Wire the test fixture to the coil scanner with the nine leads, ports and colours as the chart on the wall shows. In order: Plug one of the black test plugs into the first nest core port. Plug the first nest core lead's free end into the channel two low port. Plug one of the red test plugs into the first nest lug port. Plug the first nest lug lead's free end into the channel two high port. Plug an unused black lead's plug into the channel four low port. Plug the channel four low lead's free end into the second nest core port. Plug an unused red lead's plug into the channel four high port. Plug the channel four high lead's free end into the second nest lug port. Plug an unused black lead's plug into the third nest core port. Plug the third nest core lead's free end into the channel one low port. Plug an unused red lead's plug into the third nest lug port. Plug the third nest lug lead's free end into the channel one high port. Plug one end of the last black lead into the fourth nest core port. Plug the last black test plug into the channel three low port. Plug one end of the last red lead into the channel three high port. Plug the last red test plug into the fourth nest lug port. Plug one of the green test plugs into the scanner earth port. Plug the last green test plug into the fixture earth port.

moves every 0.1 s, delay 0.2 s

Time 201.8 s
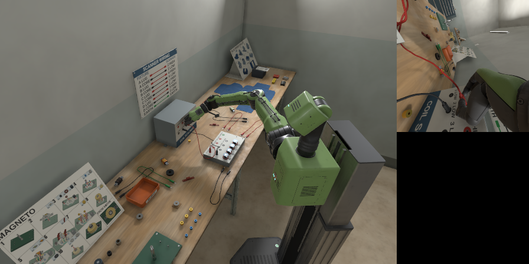C537 R479720570432572513453472416002t519534607i518556608m506545563r490543555e579666552

Rt500511494i502490494
Rt500513493i503489493
Rt500515491i503487492
Rt500517490i503485491
Rt501519488i504483489
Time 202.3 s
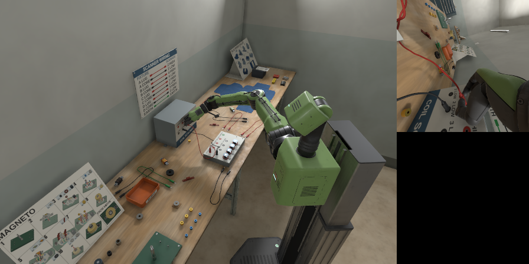C537 R478720570432572515453472416002t520534607i519556608m506545563r490543555e579666552

Rt500519488
R498500500501500500500
hold
hold
R501499500499499499500
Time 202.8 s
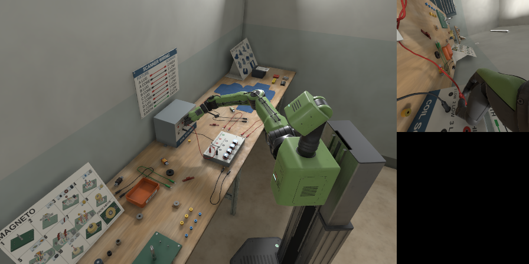C537 R478720570432572515453473416001t520534606i519556608m506545563r490543555e579666552

R503499499498498499500
hold
R502500500t500515491i503486491m500501499
R500500501t499511494i502490494r500500499
R499500501501501500500t499509495i502492495
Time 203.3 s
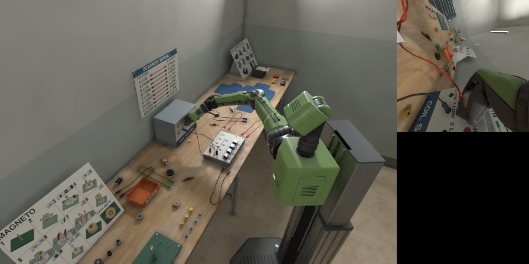C537 R479720570432572513454472416001t519534607i518556608m506545563r490543555e579666552

R497500501502502500500
R497500500r500500501
Rt500511494i501490494m500499501
Rt500510495i501491495
Rt500509495
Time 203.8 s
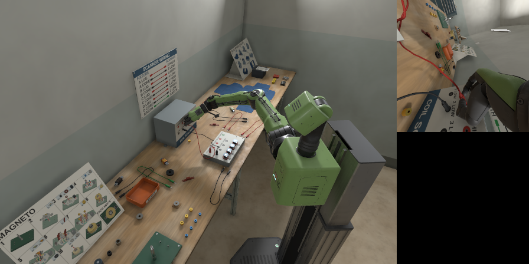C537 R478720570432572516452473416002t518534606i519556608m506546562r490543555e579665552

Rt501509495i502491495
hold
hold
hold
R499500501501501500500
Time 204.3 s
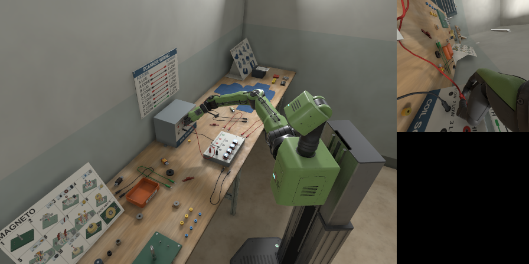C537 R478720570433572516452473416001t517534606i519557608m506545563r490543556e579665552

hold
R499500501
hold
Ri501490494
Rt502511494i502489493
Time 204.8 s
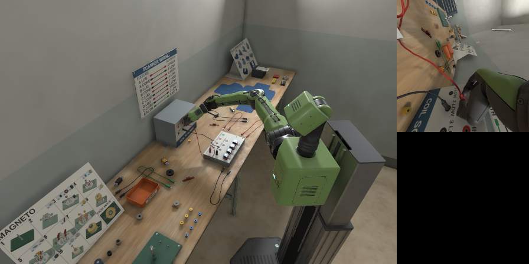C537 R478720571433572517451474416001t517534606i519557608m506545563r490543556e579665552

Rt502514492i503486491
R498500501501501500500t501510495i501490494m500501499
R497499501502501501500t500508496i498492495
R496499502502502501500t501511494i501490494
R496500503502502500500t501513493i502489493
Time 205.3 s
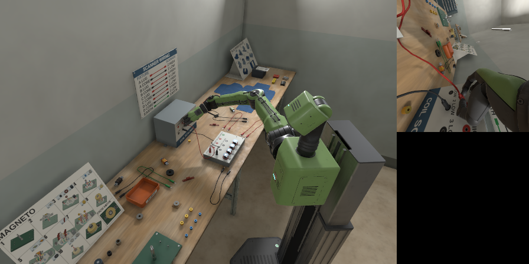C537 R477720571433572518451475417002t518534606i518556608m506545562r490543556e578665552

R497500503502502500500t502515492i503487492m500499501
R498500502t502516490i503485490
R498501502502501500500t502518489i501483489
R498502503502501500500t502519488
R497503503502502500500t502519488
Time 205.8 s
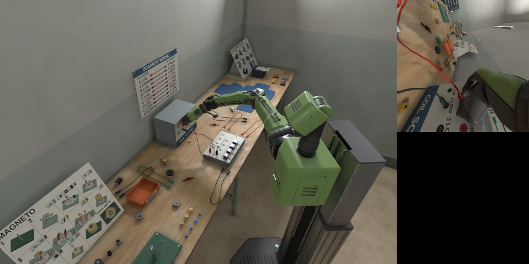C537 R476720572433570522449477417001t518534606i519556608m506545563r490543556e578664552

R497503502
R496503502502501500500
R495502502
R496501502501501500500
R496501502
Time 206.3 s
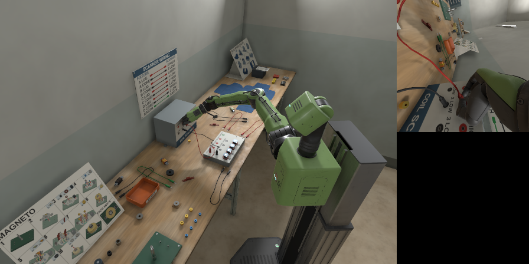C537 R475720572433569526448480417001t519534606i519556607m506545563r490543556e578664552

R496501503502501500500
R497501504
R497502504502501499500
R497504504
R496504503502502500500
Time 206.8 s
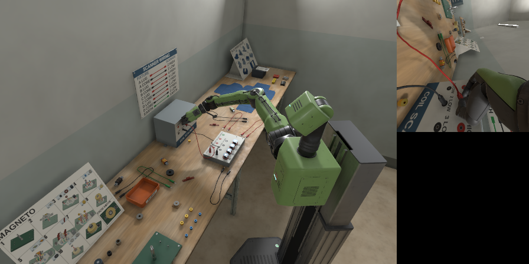C537 R475719572433569527447481417001t519534606i519555607m506545563r490543556e577663552

R495503503502501500500
hold
Ri503485492
R498504502
hold
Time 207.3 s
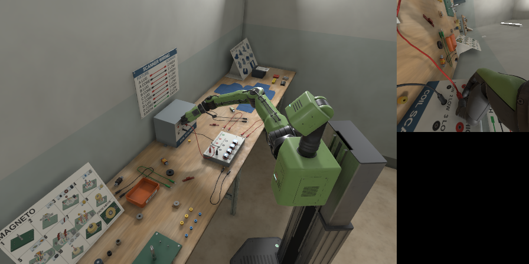C537 R474719573434569530446484417001t519534607i519555606m506545563r490543556e577662552

Rt500515491i502488494
R498502502t500505497i501496498
R498501501t500499500i499500500
R499501501500499500500t500498500i499502500
R501501500498499501500t500496501i499503500
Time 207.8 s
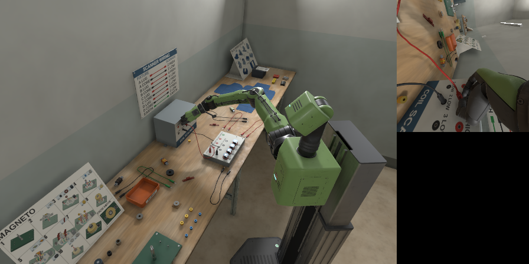C537 R474719573434569530446484417001t519534606i520556607m506545563r490543556e577662552

R507503498492498505500t500495500i499505500
R511504495487497508500i499506501m500499505r500498504
R508504496490498506500t499499500i499505501m500498507r500497506
Rt499500500i499504501m500499509r500498507
R500500499m500500506r500499506
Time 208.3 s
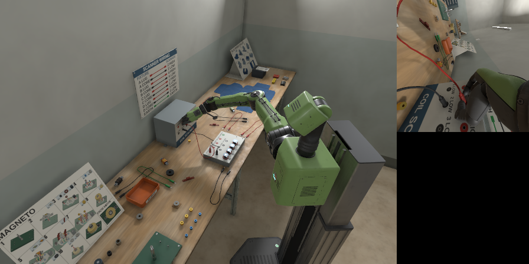C537 R476720572428567519450470419009t519529606i518561607m506544565r490542558e581671552

Rm500501504
Rt500504500i501496500m500501502r500500503
Rt500505500i501495500
Ri501495500m500500501r500500501
Rt500503500i500495500
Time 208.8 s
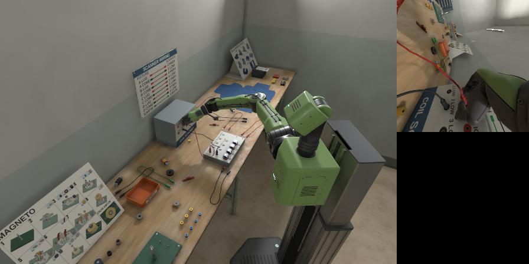C537 R476720571427566518451468419008t518531606i518563608m506544573r490540566e581671552

Ri500495500
Ri500497500
Rt500504497i501494496m500500499r500500499
Rt502511493i503488492m500500497r500500497
Rt502517489i504483488
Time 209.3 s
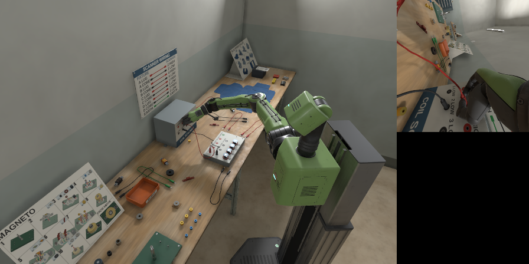C537 R476720571427567518451468419002t518534607i518558608m506544574r490540566e581671552

Rm500500497r500500497
Rt502517490i500482488m500500497r500500497
Rt504516491i502483489m500500497
Rt504517491i503482489m500500497r500500497
Rt504518490i503482488m500500497r500501497
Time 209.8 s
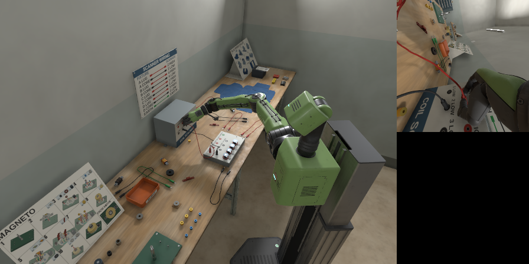C537 R477721571428567518451468419000t516535606i519557608m506544569r490540561e581671552

Rm500500497
Rt504518489i503482487m500500497r500501497
hold
Rm500501498r500501498
R499499502501501501500
R498499503
R497500504501502501500
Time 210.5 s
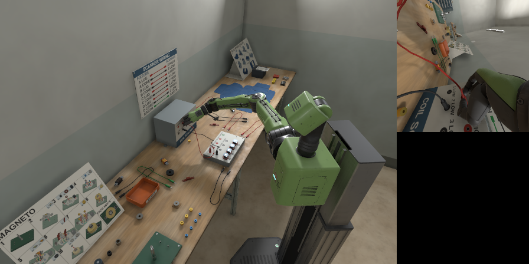C537 R477721571427566518451468419001t516535606i519557608m506544564r490542556e581671552

R497501504501503500500
R497501504
R496502503500502501500
R496501502500502501500
R497500502
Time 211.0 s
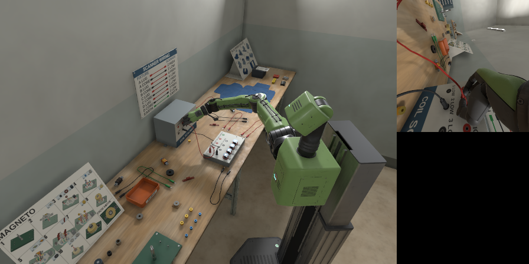C537 R476720571427565520450469419001t518535606i519557608m506545563r490542556e581672552

R496499503
R496498503501501500500
R497499504
R498499505501502501500
R498500505501503501500
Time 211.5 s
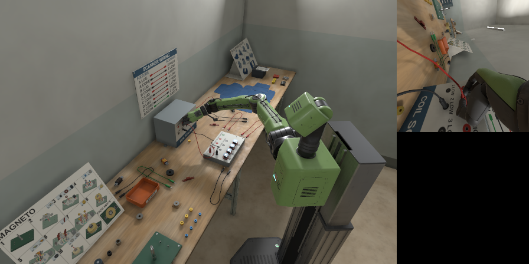C537 R475720572427565521449469420001t519534606i519557608m506545563r490542556e581672552

R497501505501503500500
hold
R496501504501502500500
hold
hold
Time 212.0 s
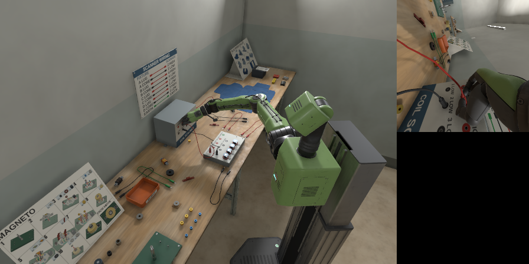C537 R475720572427564523448469421001t519534606i519557607m506545563r490542556e581672552

R499500503499499499500t501514493i502486492
R502500501499497498500t500505498i500495498
R502501501t500499500i500501500
Rt500497500i500502500
Rt500496501i500503499
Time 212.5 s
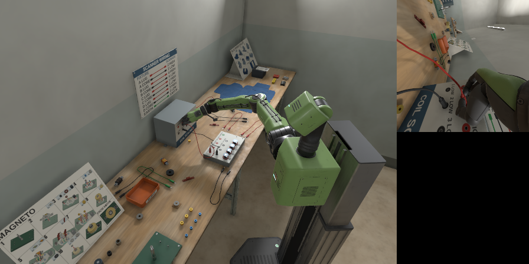C537 R475720572427565521449470419002t519534606i519557608m506545563r490542556e581671552

Rt500495501i500504499
Rt499498500i499506500m500499505r500499504
R501498499499499500500t499498500i499506501m500500506r500499505
R504493499498496500500t499498500m500500506r500500506
R508486500496493499500t499498500i499502500m500500506r500499506
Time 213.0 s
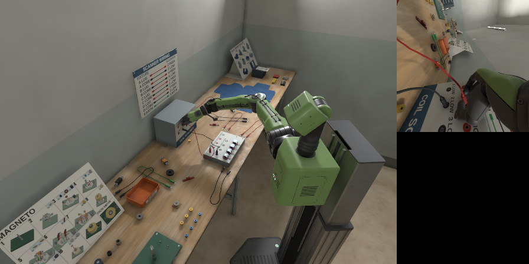C537 R475721572427565521449469419009t519529606i518563607m506544566r490542558e581671552

R514480498494489498500m500499505
R520476497493486498500r500499503
R525475498493486497500
R529475501493486497500
R534476508494489498500
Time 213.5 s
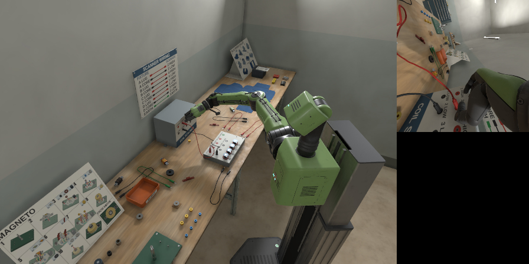C537 R482711571427568501464462415013t518527606i517566608m506543574r490541565e579666552

R538478517495492499500
R538480527498497500500
R533483532500503503500
R512488528500509506500
R489494522500514509500
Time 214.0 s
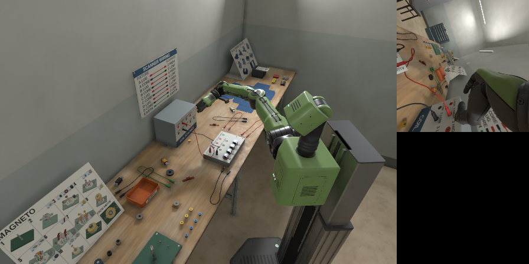C537 R501699580429569486474457414013t518527606i517566608m506543574r490541565e579665552

R473496518499516510500
R467495515499517510500
R466493513498517510500
R466491512497517511500
R467490511496517511500
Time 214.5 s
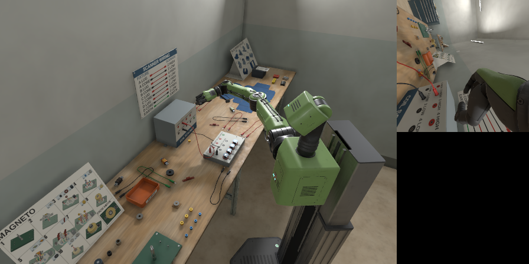C537 R491695591417556506460450423013t518527606i517566608m506543574r490541565e580671552

R468489511496517510500
R470488510495517509500
R471487509494517509500
R473485508493517509500
R475485507493516509500
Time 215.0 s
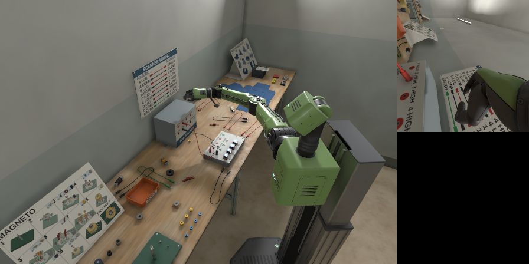C537 R474689598414543528449436443013t518527606i517566608m506543574r490541565e579678551

R476484505492516508500
R477483504491516507500
R480481502490516507500e488513495
R482481499490515507500
R484482497489515506500
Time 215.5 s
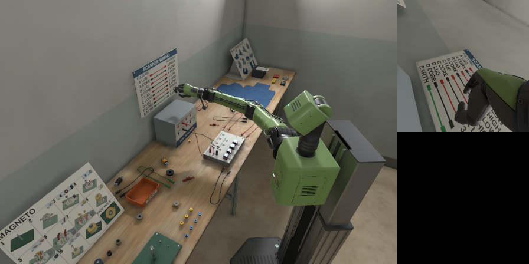C537 R462680601420537547446421470013t518527606i517566608m506543574r490541565e574684549

R486479496488514506500
R488480492487513506500
R490479490487513505500
R492479488486512504500
R495479486485511504500
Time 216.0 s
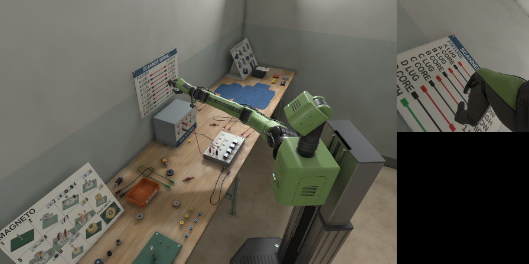C537 R455670599430541558452413503013t518527606i517566608m506543574r490541565e566690545

R497479483485510503500
R500478480485510503500
R503478477485509502500
R505479476485507502500
R507480473484506501500
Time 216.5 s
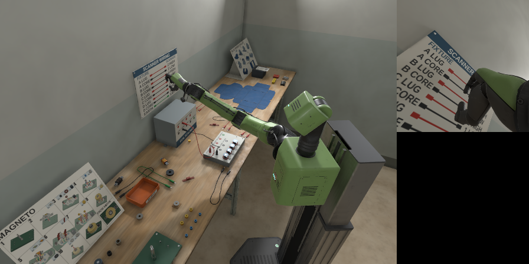C537 R454659590438554557461416537013t518527606i517566608m506543574r490541565e554692540

R510481472484506501500
R511483472486504500500
R511485475488503500500
R509489480490502500500
R507492485493501500500
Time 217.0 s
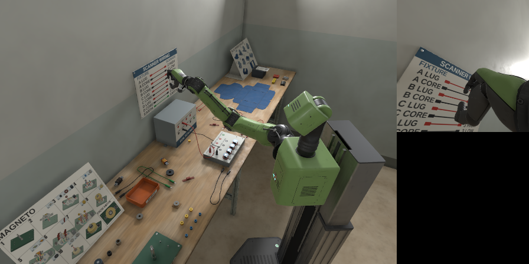C537 R458649574443568546467429563013t518527606i517566608m506543574r490541565e543689534

R505496491496501499500
hold
R500500500
hold
hold
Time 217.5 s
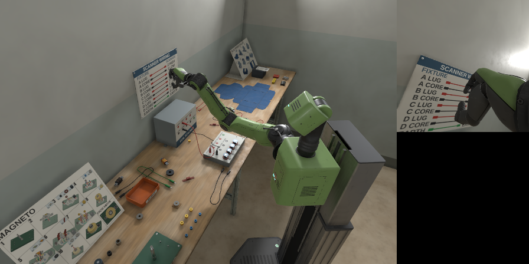C537 R461646569444572541468436570013t518527606i517566608m506543574r490541565e540688532

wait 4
B500500504
R500499499 B500500517
R499499499 B500500534
R497500497500500500500 B500500550
B500500560
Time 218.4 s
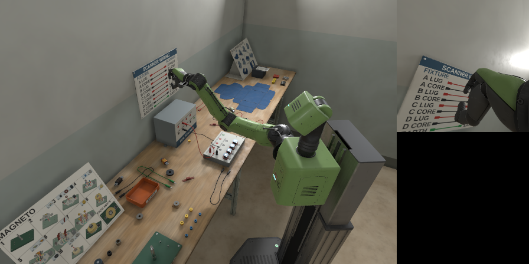C537 R457646564442572539466436569013t518527606i517566608m506543574r490541565e535688528

B500500565
B500500564
R501499500500500500500 B500500558
B500500547
B500500531
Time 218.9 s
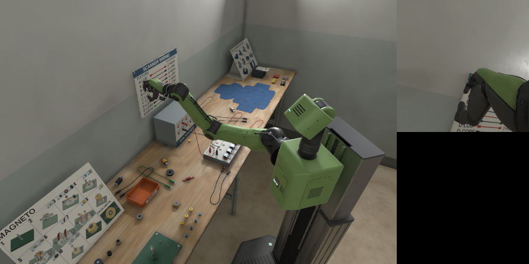C537 R429646525435572524451436559013t518527606i517566608m506543574r490541565e513688508

R501500501 B500500514
R502500503
hold
hold
R499500498
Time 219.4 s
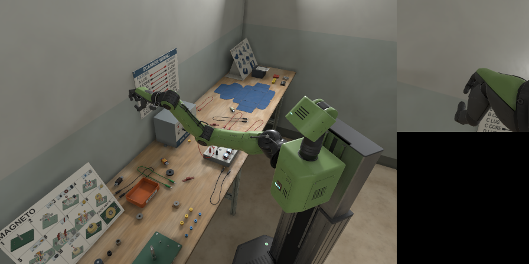C537 R422646511433572520447436555013t518527606i517566608m506543574r490541565e509688502

hold
hold
hold
R500501500500500500500
R500507499e500507500
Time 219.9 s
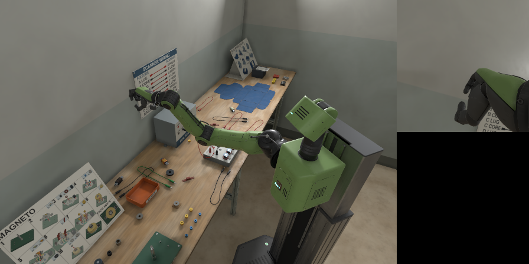C537 R422647511433572520447436555013t518527606i517566608m506543574r490541565e509688502

R500515500e500516500
R500522500e501522501
R500526500e503524502
R501525500e502523502
R501522500e500522501
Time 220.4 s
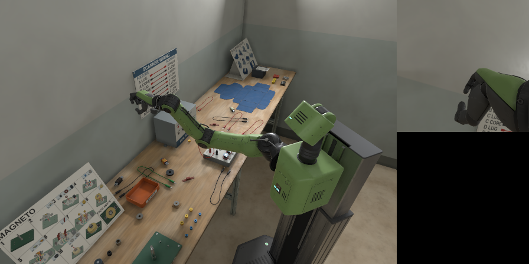C537 R422654511433572520447436555013t518527606i517566608m506543574r490541565e509697503

R500521500e500521500
R500520500e500521500
R500516500e498518498
Re497510498
hold
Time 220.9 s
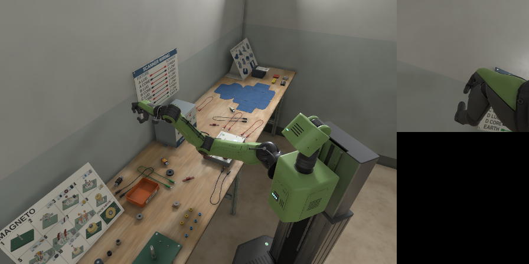C537 R422666511433572520447436555013t518527606i517566608m506543574r490541565e509708502

hold
hold
R500501500
R500502499
R495509497498500498500
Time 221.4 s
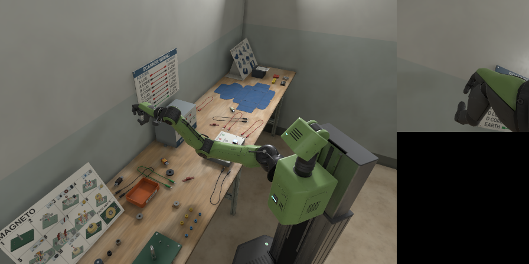C537 R422667511433572520447436555013t518527606i517566608m506543574r490541565e509709502

R487519494495499496500
R481530488492499494500
R478538484490499493500
R477542482489499492500
R478543480489499492500
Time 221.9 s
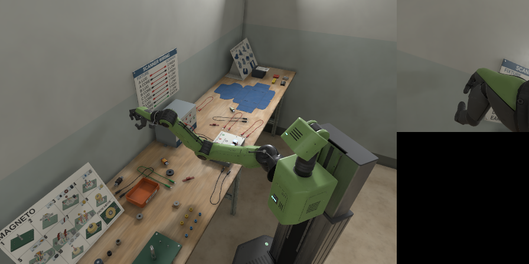C537 R416678507439578512442445560013t518527606i517566608m506543574r490541565e506711496

R481544478490499491500
R483544477491499491500
R484544476491499492500
R485544475491500492500
R487544474491500491500
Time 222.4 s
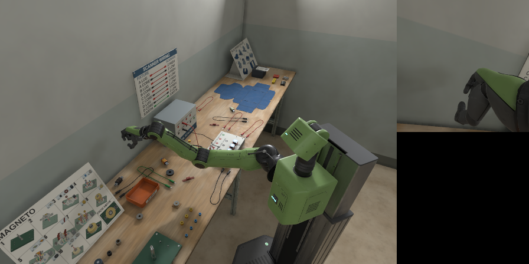C537 R406702494452588495433468567013t518527606i517566608m506543574r490541565e503715485

R489544474491500491500
R491545476492500492500
R493546479494500493500
R496544484495501495500
R498539489497501496500
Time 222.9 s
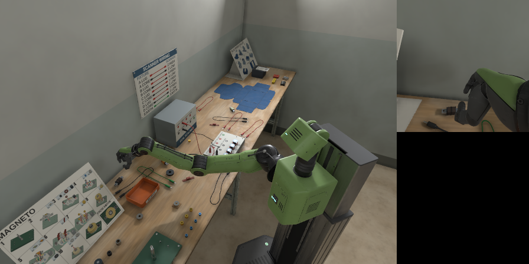C537 R400727480467592481430490571013t518527606i517566608m506543574r490541565e501718475

R499531493498500498500
R500525495499500499500
R501514498
R500505500
R500500500
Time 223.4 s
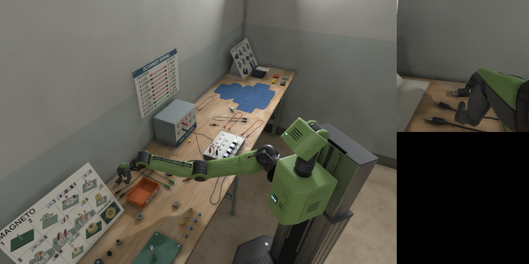C537 R400745475472593477430497571013t518527606i517566608m506543574r490541565e503722473

hold
hold
Rt508504502i499506504m500500503r500500501
Rt531520501i499528510m499506525r500499513
Rt545538492i503556503m497543550r498517543
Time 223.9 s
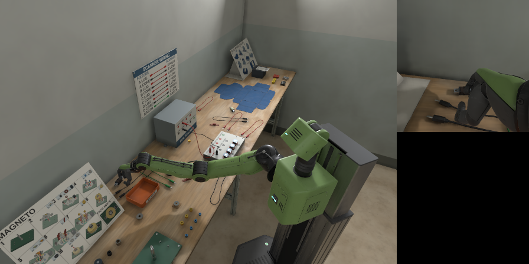C537 R400746475472593477430497571013t519528607i517568608m506543574r490541566e503722473

Rt540553478i508565487m494596533r494565551
Rt515557467i510548480m497597507r492597523
Rt491544473i507519488m504569479r495587489
Rt489524481i504507494m504516490r499538485
Rt492506498i499495506m502500500r500509493
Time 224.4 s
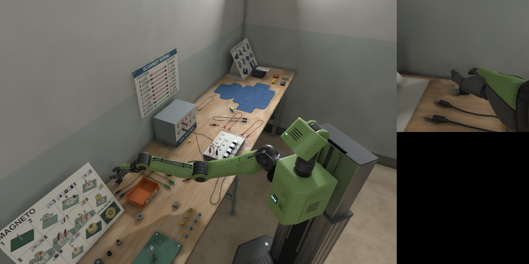C537 R400746475472593477430497571032t567596578i525641600m502644611r483629611e503722473

Rt498489508i492470522m500463518r501483511
Rt492473515i490436529m500419504r503438514
Rt480460511i493419518m502406470r506408483
Rt468454499i498436504m502435451r506424452
Rt473466494i502464496m502477460r504464450
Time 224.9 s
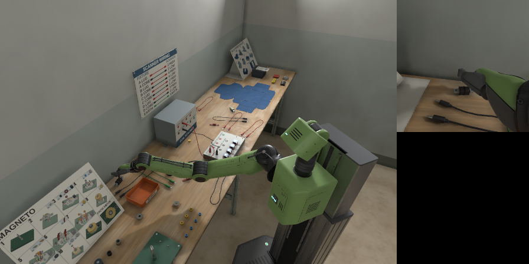C537 R400746475472593477430497571000t549580588i516583629m504567615r486576617e503722473

Rt484481494i501489498
Rt494493498i501496499m500499495r500500493
Rt498498499i500497499r500500497
R498499494501498499500t498498499i500498499m500500499
R496497487501494498500r500500499
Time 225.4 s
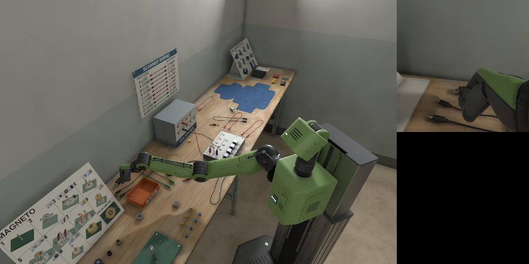C537 R400746475472593477430497571000t523546581i517549625m506543575r490540567e503722473

R495496481502492497500
R495497478503490497500t499500500
R496505482503492498500i500502501
R498514488502495500500i500502501
R499517494501497501500
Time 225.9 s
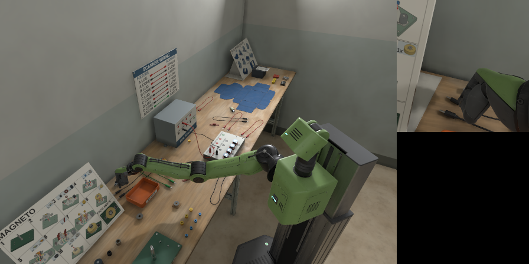C537 R398746466479595477421497561000t521544580i518546624m506544574r490540566e500718467

R499515498
R500509499
hold
hold
R500502500501499501500
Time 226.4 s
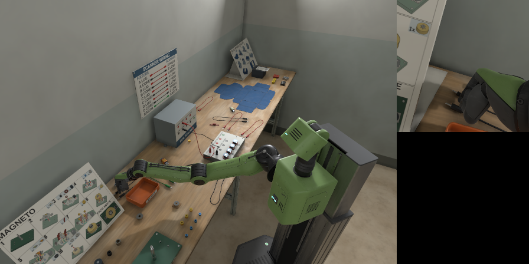C537 R398752465479595477419496559000t521544580i518548625m506544574r490540566e501721467

R500505500
R500504500501499501500
R501502499501499500500
R505500495502498498500
R509499491503496495500
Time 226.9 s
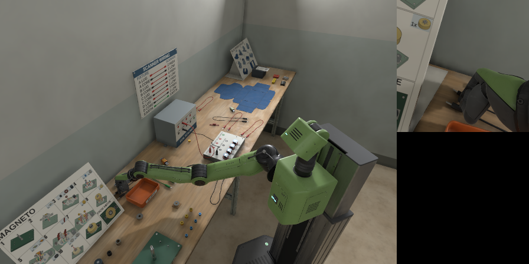C537 R398753465478595478418494557000t521544580i518548625m506544574r490540566e502722467

R510498491503495494500
R508498492503495494500
R508499493501497494500
R507499494499501495500
R504497498497504499500
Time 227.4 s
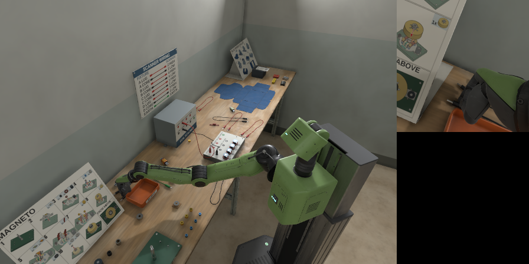C537 R403753461490598482414500551000t521544580i518548625m506544574r490540566e501722465

R501494501497505503500
R499488502
R498482502500499501500
R494480510501499500500
R492483520501501500500
